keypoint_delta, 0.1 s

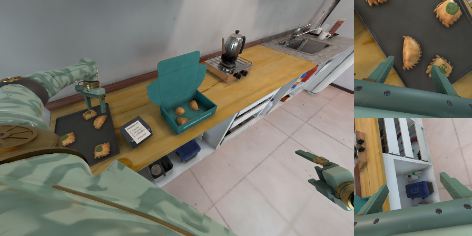R 474 445 138, 16 68 72, 43 61 -67, 110. L -448 470 460, -12 91 -40, -96 -1 27, 79. Base. Head 28 50. Camera 552, 0 77 64, 100 0 0

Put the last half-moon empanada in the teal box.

R500500500 L495523483507501494500501504 B500500500
